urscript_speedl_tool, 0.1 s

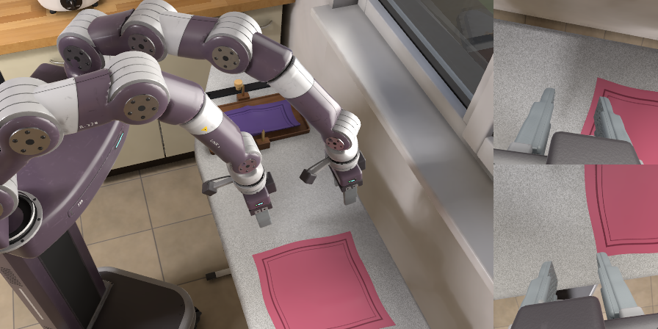R 35 971 654, 19 98 6, 29 0 -96, 46. L 232 971 715, 19 98 6, 29 1 -96, 46. Base. Camera 1975, 0 78 63, 100 0 0

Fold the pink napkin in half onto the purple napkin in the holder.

speedl(in_tool([0.000, 0.000, 0.000, 0.00, 0.00, 0.00]), a=5) # right
rq_move(130) # right
speedl(in_tool([0.000, 0.000, 0.000, 0.00, 0.00, 0.00]), a=5) # left
rq_move(131) # left
set_base([0.117, -0.236, -0.08])
